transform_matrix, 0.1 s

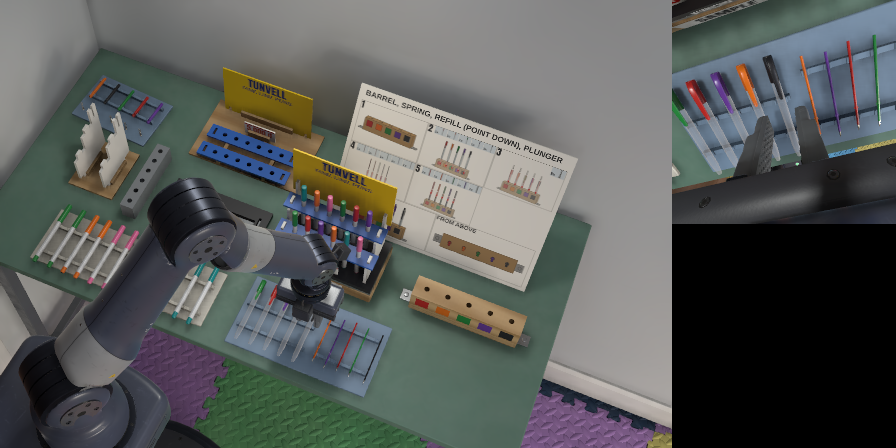R 409 -248 67, 0 0 -100, 3 -100 0, 24. Base. Camera -286 -540 1689, 48 17 -86, 41 -91 4
matrix: 1.000 0.030 0.002 0.409 0.030 -1.000 0.003 -0.248 0.002 -0.003 -1.000 0.067; gripper: 0.024
base: 0.000 0.000 0.000

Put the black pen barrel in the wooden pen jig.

matrix: 1.000 0.030 0.001 0.424 0.030 -1.000 0.003 -0.247 0.001 -0.003 -1.000 0.048; gripper: 0.020
